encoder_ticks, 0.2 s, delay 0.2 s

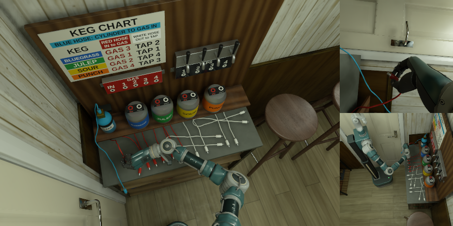R joints 29 42 -42 91 -58 48 43, 552 -42 968, 66 57 -49, -51 82 27, 11, tips 17 35 123, 24 61 125, 6 60 124, -10 44 55, -22 42 51. Torso joints 788. Base. Camera 215 -93 2057, 37 -21 -91, -49 -87 0
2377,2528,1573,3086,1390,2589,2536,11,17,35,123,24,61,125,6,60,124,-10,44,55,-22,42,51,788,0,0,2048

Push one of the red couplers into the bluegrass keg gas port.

2439,2566,1598,3131,1390,2662,2491,0,18,50,117,23,54,123,6,53,121,-10,43,55,-21,42,51,788,0,0,2048
